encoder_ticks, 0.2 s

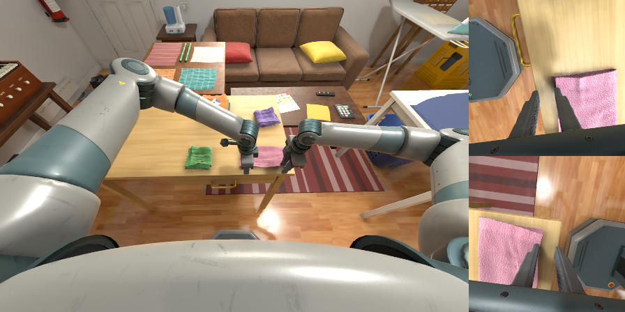R joints 66 51 -93 121 65 -76 -18, 476 -235 786, 2 5 -100, -100 0 -2, 30. L joints 86 7 -117 105 75 -62 14, 471 -56 786, 2 -5 -100, 100 0 2, 30. Torso joints 728. Base. Head 0 57. Camera 125 -2 1440, 54 0 -84, 0 -100 0
2795,2628,992,3420,2788,1181,1844,30,3023,2122,714,3247,2905,1343,2205,30,728,0,0,2048,2049,2700

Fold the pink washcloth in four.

2803,2632,996,3435,2810,1166,1850,30,3030,2126,722,3261,2922,1338,2201,30,729,0,0,2048,2049,2699
